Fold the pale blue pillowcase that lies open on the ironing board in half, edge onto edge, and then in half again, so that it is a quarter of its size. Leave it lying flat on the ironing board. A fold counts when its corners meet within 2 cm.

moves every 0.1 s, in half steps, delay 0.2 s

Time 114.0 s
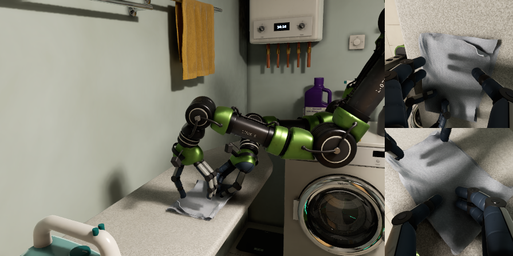C513 R519604498434571476455488589021t500481645i512519646m488518646e633558544 L500598478518598490415520548076t500547646i512454647m488454647e589561462

L502510499
hold
Rm500500501
hold
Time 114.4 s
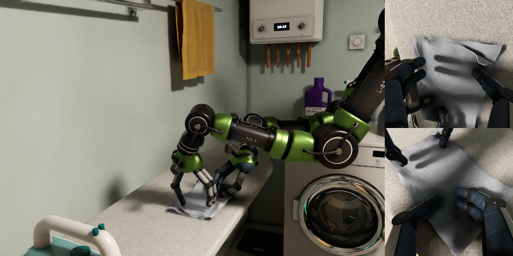C513 R519605498434571476455488589020t500481645i512519646m488518646e633558544 L500603477518598490415520548076t500547646i512454647m488454647e590561462

L503498501
hold
hold
R503502501
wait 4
L500498500
L497500499
Rm500501500 L492500496
L489500493
L486500490
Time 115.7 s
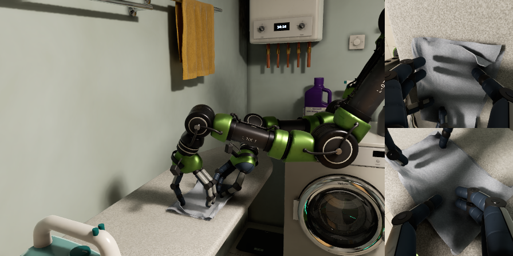C513 R519605498434571476455488589020t500481645i512519646m488518647e633558544 L500603477517598490415520548075t500547646i512454647m488454647e589561462

L484500489
L482500489
Rm500501501 L482500489
L482500489
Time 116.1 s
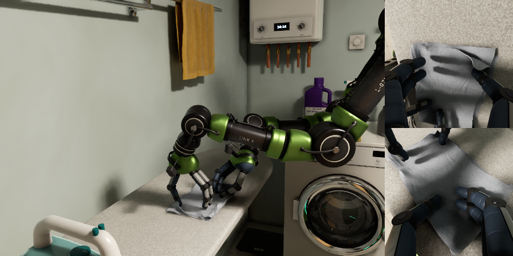C513 R519605498434571476455488589020t500481645i512519646m488518646e633558544 L497603475517598490415520548075t500547646i512454647m488454647e587560461

L482498489
L482498489
L479498488
L479500488t500503500
